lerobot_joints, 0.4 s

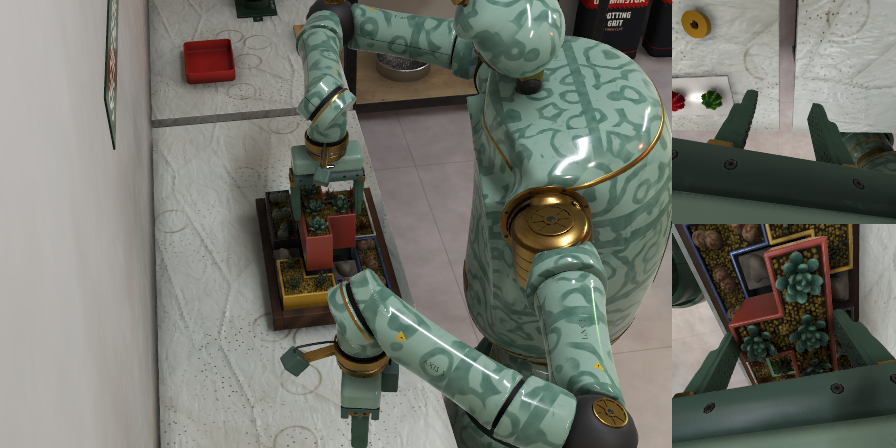R joints 104 22 -85 116 -124 115 138, 396 -40 143, 0 1 -100, 99 16 0, 90. L joints 91 94 -66 128 143 -125 -104, 346 417 172, 0 0 -100, -5 -100 0, 51. Torso joints 257. Base. Camera 374 1191 1191, 0 -75 -66, -100 -1 0
{"right_j1.pos": 103.6, "right_j2.pos": 21.7, "right_j3.pos": -85.3, "right_j4.pos": 116.3, "right_j5.pos": -123.5, "right_j6.pos": 114.5, "right_j7.pos": 137.6, "right_grip.pos": 82, "left_j1.pos": 91.1, "left_j2.pos": 94.0, "left_j3.pos": -66.3, "left_j4.pos": 127.9, "left_j5.pos": 142.6, "left_j6.pos": -124.8, "left_j7.pos": -104.4, "left_grip.pos": 46, "t1.pos": 256.5, "forward.pos": 0.0, "left.pos": 0.0, "turn_left.pos": 0.0}

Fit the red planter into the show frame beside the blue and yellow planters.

{"right_j1.pos": 102.6, "right_j2.pos": 21.8, "right_j3.pos": -86.0, "right_j4.pos": 116.5, "right_j5.pos": -124.5, "right_j6.pos": 113.7, "right_j7.pos": 138.2, "right_grip.pos": 69, "left_j1.pos": 91.1, "left_j2.pos": 94.1, "left_j3.pos": -66.4, "left_j4.pos": 128.0, "left_j5.pos": 142.6, "left_j6.pos": -124.7, "left_j7.pos": -104.5, "left_grip.pos": 46, "t1.pos": 256.7, "forward.pos": 0.0, "left.pos": 0.0, "turn_left.pos": 0.0}
